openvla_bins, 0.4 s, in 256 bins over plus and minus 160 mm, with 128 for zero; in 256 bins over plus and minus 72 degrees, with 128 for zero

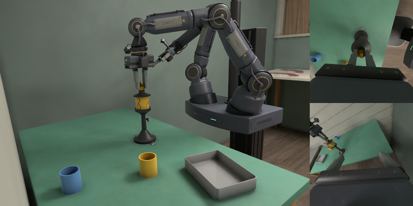R 18 -255 1371, -62 63 -48, -51 15 85, 110. L -55 -70 882, 5 97 24, 85 -17 50, 24. Base. Camera 375, -5 -97 -24

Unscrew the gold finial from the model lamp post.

128 128 128 128 128 128 255 128 128 128 123 55 110 44 128 128 128
